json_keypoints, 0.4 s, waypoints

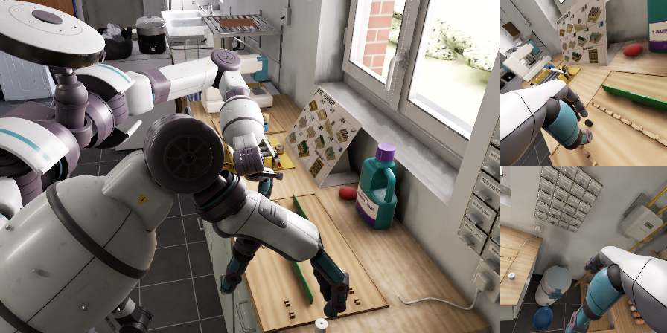R 622 -424 478, 0 0 -100, 100 0 0, 119, tips 21 -14 152, 30 130 154, 6 130 155. L 503 343 68, 1 0 -100, -11 -99 0, 29, tips 22 -33 153, 29 -83 155, 6 -83 155. Base. Camera 644 -823 922, -14 84 -52, 99 17 1
{"right": {"points": [621.9, -424.0, 598.3, 552.3, -423.7, 478.4, 691.3, -423.6, 478.2], "thumb": [21.3, -13.5, 151.9], "index": [29.9, 129.6, 153.6], "middle": [5.8, 130.3, 154.5]}, "left": {"points": [502.1, 342.6, 187.7, 500.4, 318.8, 67.6, 505.6, 367.3, 67.8], "thumb": [21.7, -33.4, 153.3], "index": [29.5, -82.6, 154.7], "middle": [5.6, -82.7, 154.7]}, "base": [0.0, 0.0, 0.000]}

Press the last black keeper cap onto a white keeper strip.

{"right": {"points": [622.1, -423.6, 598.2, 552.4, -423.3, 478.4, 691.4, -423.2, 478.1], "thumb": [21.3, -13.4, 152.0], "index": [30.0, 129.5, 153.6], "middle": [5.7, 130.2, 154.5]}, "left": {"points": [506.0, 359.5, 156.0, 503.9, 334.8, 36.1, 508.7, 383.5, 35.9], "thumb": [21.6, -33.5, 153.3], "index": [29.4, -83.3, 154.9], "middle": [5.6, -82.9, 154.8]}, "base": [0.0, -0.1, 0.000]}
